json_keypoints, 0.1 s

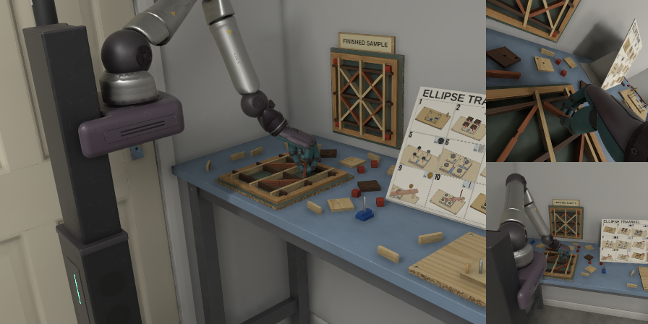R 509 -85 918, 6 -3 -100, 72 -69 7, 2, tips 15 39 124, 23 55 125, 6 55 125, -10 43 56, -22 42 51. Base. Camera -475 -1225 1508, 53 78 -35, 81 -59 -8
{"arm": {"points": [501.6, -80.8, 1037.7, 501.5, -77.1, 917.2, 517.0, -91.9, 918.7], "thumb": [15.0, 38.7, 124.2], "index": [23.4, 55.2, 125.3], "middle": [5.9, 55.2, 125.1], "ring": [-9.9, 42.5, 55.8], "little": [-21.9, 42.2, 50.6]}, "base": [0.0, 0.0, 0.000]}

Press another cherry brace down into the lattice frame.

{"arm": {"points": [501.5, -82.4, 1038.7, 501.9, -79.2, 918.3, 516.3, -93.0, 919.7], "thumb": [17.2, 54.1, 118.7], "index": [22.2, 48.5, 122.4], "middle": [5.3, 48.6, 121.7], "ring": [-10.1, 42.7, 55.7], "little": [-21.5, 42.2, 50.5]}}
